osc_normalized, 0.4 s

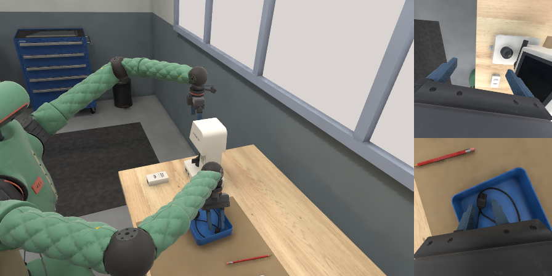R 812 -303 878, -1 -54 -84, -100 0 1, 38. L 830 166 1105, 0 0 -100, 0 -100 0, 110. Camera 525 -1011 1747, 25 81 -53, 96 -26 7

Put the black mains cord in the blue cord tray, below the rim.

[-0.011, 0.036, 0.224, 0.000, 0.000, 0.000, 0.31, 0.002, -0.005, -0.001, 0.000, 0.000, 0.000, -1.00]
